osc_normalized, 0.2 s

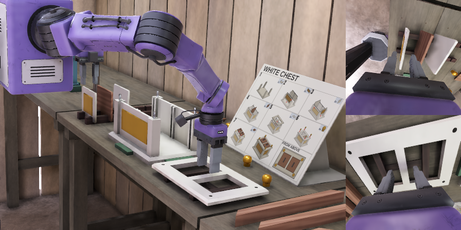R 453 -348 882, 0 0 -100, -3 100 0, 52. L 370 382 975, 0 -1 -100, 100 3 0, 36. Base. Camera -353 -1617 1417, 46 85 -26, 88 -47 5

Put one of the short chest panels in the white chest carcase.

[0.000, 0.000, 0.000, 0.000, 0.000, 0.000, -0.11, 0.001, -0.002, -0.026, 0.000, 0.000, 0.000, 0.24, 0.000, 0.000, 0.000]
